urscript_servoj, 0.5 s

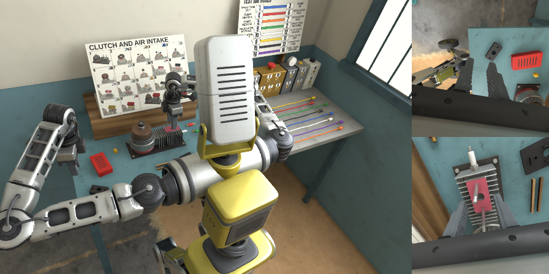R joints 91 19 -88 84 -89 93 -21, 479 -50 869, 0 0 -100, -100 7 0, 42. L joints 112 89 -85 125 -74 112 -68, 292 366 971, 0 0 -100, 95 -30 0, 23. Torso joints 305. Base. Camera -381 362 1696, 60 -42 -68, -49 -87 10
servoj([1.5913, 0.3340, -1.5344, 1.4618, -1.5568, 1.6154, -0.3742]) # right
rq_move(157) # right
servoj([1.9534, 1.5463, -1.4887, 2.1780, -1.2855, 1.9469, -1.1885]) # left
rq_move(202) # left
set_torso([0.305])
set_base([0.000, 0.000, 0.0000])

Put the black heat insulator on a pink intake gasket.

servoj([1.6946, 0.5718, -1.4425, 1.7136, -1.4383, 1.7514, -0.4103]) # right
servoj([1.6857, 1.4469, -1.6740, 2.2378, -1.5568, 1.5703, -1.3193]) # left
rq_move(155) # left
set_torso([0.306])
